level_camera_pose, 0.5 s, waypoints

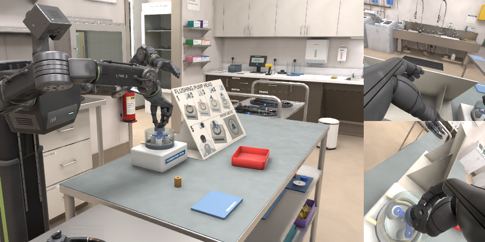R -78 292 1161, -1 100 -2, 58 2 81, 23, tips 12 21 104, 20 57 105, 5 56 104, -8 34 49, -18 33 44. L -68 145 1468, 6 61 -79, -99 14 3, 81, tips 13 10 103, 18 -89 104, 3 -89 105, -11 -90 102, -24 -88 86. Base. Camera 1345, 0 24 97, 100 -1 0
R481573540499600498558502581023t500500500i500500500m500500500r500500500l500500500 L483536617506561421401514503081t500500500i500500500m500500500r500500500l500500500 B500500500

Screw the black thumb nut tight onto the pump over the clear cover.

R480573541500600500597500476008t504518495i499492498m500493498r499502498l500501499
